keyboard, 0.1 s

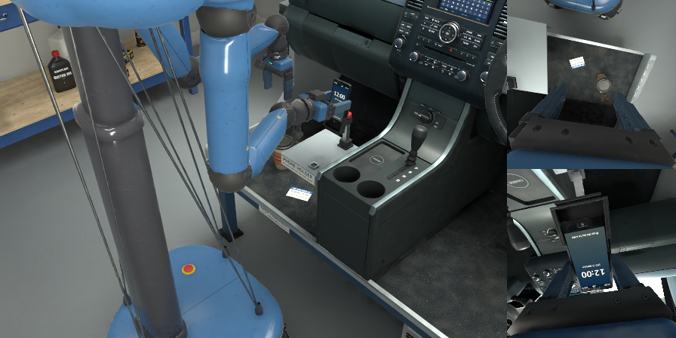R 206 860 1417, 76 20 62, -64 1 77, 66. L 35 920 1599, 0 100 0, -64 0 77, 88. Base. Camera 1051, -3 61 79, 100 5 0

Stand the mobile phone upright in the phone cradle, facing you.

R> f2 s1 x10
